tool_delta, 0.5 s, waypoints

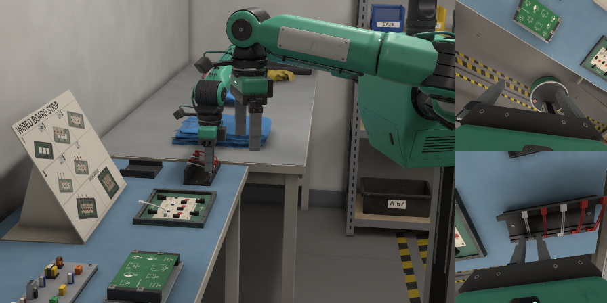R -43 611 2039, 0 100 0, 13 0 99, 22. L 43 363 1413, 0 100 0, -20 0 98, 110. Base. Camera 653, 0 27 96, 100 -1 0

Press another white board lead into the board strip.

R501500513 L500500500 B500500500
